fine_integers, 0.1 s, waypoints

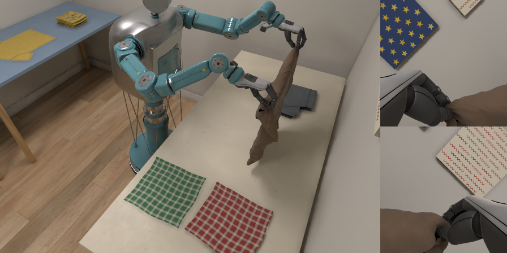R 733 -289 1220, 46 0 -89, 89 0 46, 0, tips 16 53 121, 21 70 125, 4 66 124. L 732 184 1219, 46 0 -89, -89 0 -46, 0, tips 12 -37 125, 21 -46 124, 6 -51 125. Base. Camera 861 -1068 1852, -34 62 -71, 87 49 0
73254,-28936,122047,19582,19535,4797,0,1628,5307,12096,2106,7010,12468,408,6594,12422,73190,18399,121901,-19573,19565,-4765,0,1240,-3658,12455,2075,-4619,12425,615,-5050,12467,0,0,0

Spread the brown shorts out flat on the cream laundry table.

75315,-29071,122231,19209,19206,5257,0,1908,7261,10936,2079,5530,12083,450,5841,12154,75379,18270,122133,-19207,19190,-5271,0,1862,-6908,10876,1840,-2843,11423,521,-4078,11941,42,62,6
